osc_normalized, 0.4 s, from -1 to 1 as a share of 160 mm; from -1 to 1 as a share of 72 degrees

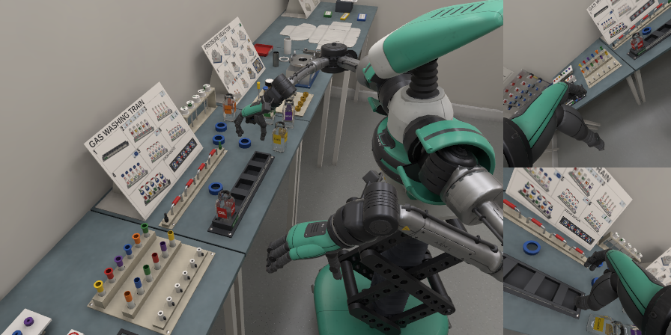R 484 -244 149, 1 0 -100, 92 -39 1, 65, tips 15 7 124, 24 86 125, 6 87 125, -10 40 66, -22 39 60. L 378 433 298, -1 0 -100, -94 34 1, 96, tips 15 12 123, 21 -106 124, 4 -106 125, -13 -107 122, -28 -104 102. Base. Camera 469 911 908, 1 -79 -62, -100 0 -2

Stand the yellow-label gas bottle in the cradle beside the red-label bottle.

[-0.369, -0.432, 0.047, -0.004, 0.003, -0.010, -0.36, 0.000, 0.000, 0.000, 0.000, 0.000, 0.000, 0.000, 0.000, 0.000, 0.000, 0.000, 0.000, 0.000, 0.000, 0.000, 0.000, 0.000, 0.000, 0.000, 0.000, 0.000, -1.00, 0.000, 0.000, 0.000, 0.000, 0.000, 0.000, 0.000, 0.000, 0.000, 0.000, 0.000, 0.000, 0.000, 0.000, 0.000, 0.000, 0.000, 0.000]
